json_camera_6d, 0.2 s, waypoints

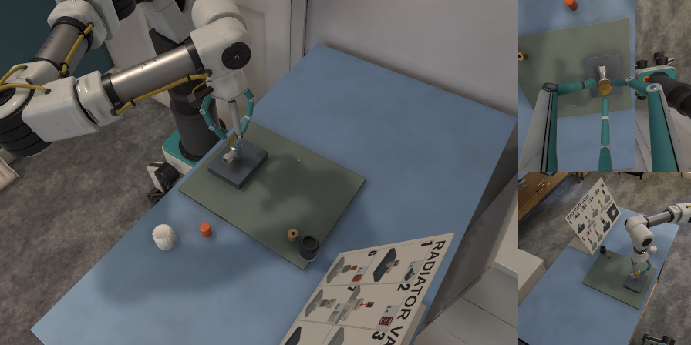R -56 -82 882, 4 59 81, -28 -77 58, 37, tips 0 -25 199, 22 11 199, -20 14 200. Base. Camera 779, -5 -59 -81
{"arm": {"position": [-0.056, -0.082, 0.882], "rotation": [-0.960, 0.249, -0.131, -0.278, -0.769, 0.576], "gripper": 0.037, "thumb": [0.000, -0.025, 0.199], "index": [0.022, 0.011, 0.199], "middle": [-0.020, 0.014, 0.200]}, "base": [0.000, 0.000, 0.000]}

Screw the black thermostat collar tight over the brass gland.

{"arm": {"position": [-0.048, -0.089, 0.848], "rotation": [-0.918, 0.352, -0.184, -0.389, -0.697, 0.602], "gripper": 0.053, "thumb": [0.000, -0.033, 0.200], "index": [0.028, 0.016, 0.199], "middle": [-0.029, 0.017, 0.200]}, "base": [0.000, 0.000, 0.000]}
